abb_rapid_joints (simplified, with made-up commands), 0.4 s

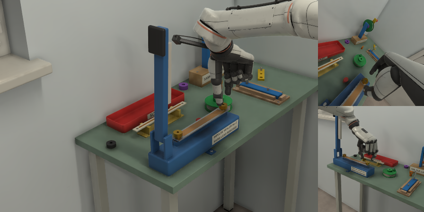R joints 26 1 107 -59 73 62, 477 -327 124, -1 0 -100, -3 -100 0, 27, tips 22 33 176, 22 102 178, 9 61 105, -14 57 94, -30 56 84. Torso joints 271. Camera 23 1018 831, 40 -79 -46, -90 -43 -4
MoveAbsJ [25.5,0.7,107.3,-59.5,73.0,61.7], v10, fine, tool0;
g_MoveTo 27.3;
Set_thumb [21.6,33.0,176.3];
Set_index [22.0,101.8,177.7];
Set_middle [8.7,61.5,105.0];
Set_ring [-13.8,57.2,93.6];
Set_little [-30.0,55.5,84.3];
Set_torso [271.2];

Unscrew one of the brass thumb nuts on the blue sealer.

MoveAbsJ [25.8,1.1,108.1,-59.0,71.1,63.3], v30, fine, tool0;
g_MoveTo 31.2;
Set_thumb [21.6,29.7,176.2];
Set_index [21.1,103.0,177.5];
Set_middle [8.7,61.5,105.6];
Set_ring [-14.3,57.1,93.7];
Set_little [-30.2,55.1,84.7];
